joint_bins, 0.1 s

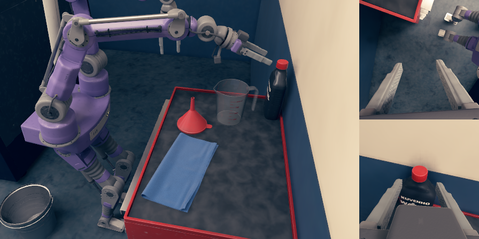R joints -12 23 79 -5 18 4, 738 -21 244, 88 17 -43, 19 -98 0, 62. L joints -3 -10 79 0 82 117, 350 156 152, 0 0 -100, -91 -40 0, 62. Torso joints 290. Camera 626 -988 712, -16 76 -63, 98 20 -1

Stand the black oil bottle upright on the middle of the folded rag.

128 133 127 129 128 127 198 128 128 128 128 128 128 198 128
